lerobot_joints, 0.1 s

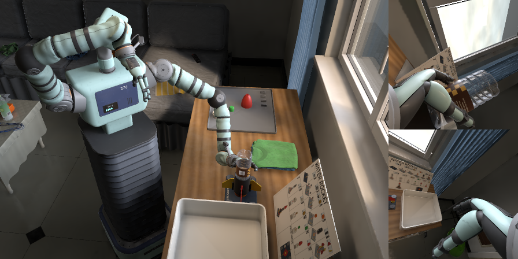R joints 149 48 -91 90 -102 105 -142, 405 -10 644, 0 0 -100, 100 0 0, 81, tips 13 -10 103, 18 89 104, 3 90 105. L joints 39 55 -86 69 -51 -94 -59, 534 366 184, 64 -58 50, -68 -73 2, 81, tips 13 10 103, 18 -88 105, 4 -88 105. Torso joints 293. Base. Camera 1295 -353 1242, -66 40 -63, 54 84 -2
{"right_j1.pos": 149.1, "right_j2.pos": 48.4, "right_j3.pos": -90.9, "right_j4.pos": 89.5, "right_j5.pos": -102.4, "right_j6.pos": 104.7, "right_j7.pos": -142.1, "right_grip.pos": 100, "right_thumb_x.pos": 12.6, "right_thumb_y.pos": -10.4, "right_thumb_z.pos": 103.3, "right_index_x.pos": 17.8, "right_index_y.pos": 89.0, "right_index_z.pos": 104.3, "right_middle_x.pos": 3.4, "right_middle_y.pos": 89.6, "right_middle_z.pos": 105.3, "left_j1.pos": 39.0, "left_j2.pos": 54.9, "left_j3.pos": -85.8, "left_j4.pos": 68.6, "left_j5.pos": -51.2, "left_j6.pos": -94.2, "left_j7.pos": -59.1, "left_grip.pos": 100, "left_thumb_x.pos": 12.8, "left_thumb_y.pos": 10.1, "left_thumb_z.pos": 103.3, "left_index_x.pos": 18.3, "left_index_y.pos": -87.6, "left_index_z.pos": 104.8, "left_middle_x.pos": 3.5, "left_middle_y.pos": -88.4, "left_middle_z.pos": 105.2, "t1.pos": 292.7, "forward.pos": 0.0, "left.pos": 0.0, "turn_left.pos": 0.0}

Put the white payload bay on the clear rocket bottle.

{"right_j1.pos": 149.1, "right_j2.pos": 48.4, "right_j3.pos": -90.9, "right_j4.pos": 89.5, "right_j5.pos": -102.4, "right_j6.pos": 104.8, "right_j7.pos": -142.1, "right_grip.pos": 100, "right_thumb_x.pos": 12.6, "right_thumb_y.pos": -10.3, "right_thumb_z.pos": 103.3, "right_index_x.pos": 17.8, "right_index_y.pos": 89.0, "right_index_z.pos": 104.3, "right_middle_x.pos": 3.4, "right_middle_y.pos": 89.6, "right_middle_z.pos": 105.3, "left_j1.pos": 37.6, "left_j2.pos": 56.6, "left_j3.pos": -85.5, "left_j4.pos": 69.9, "left_j5.pos": -51.6, "left_j6.pos": -95.1, "left_j7.pos": -58.0, "left_grip.pos": 100, "left_thumb_x.pos": 13.0, "left_thumb_y.pos": 11.0, "left_thumb_z.pos": 103.5, "left_index_x.pos": 18.2, "left_index_y.pos": -87.9, "left_index_z.pos": 104.8, "left_middle_x.pos": 3.6, "left_middle_y.pos": -88.7, "left_middle_z.pos": 105.1, "t1.pos": 292.7, "forward.pos": 0.0, "left.pos": 0.0, "turn_left.pos": 0.0}
